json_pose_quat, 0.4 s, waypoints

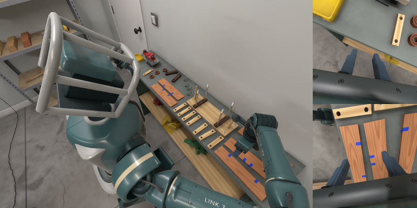R 446 -323 102, 1 0 -100, 100 7 1, 74. L 366 595 63, 49 8 -87, 16 -99 0, 36. Base. Camera 51 -360 750, 30 57 -76, 81 -57 -11
{"right": {"position": [0.446, -0.323, 0.102], "rotation": [0.003, 0.683, 0.730, 0.005], "gripper": 0.074}, "left": {"position": [0.366, 0.595, 0.063], "rotation": [0.019, -0.963, -0.079, -0.256], "gripper": 0.036}, "base": [0.000, 0.000, 0.000]}

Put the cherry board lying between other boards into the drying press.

{"base": [0.044, -0.051, -0.033]}
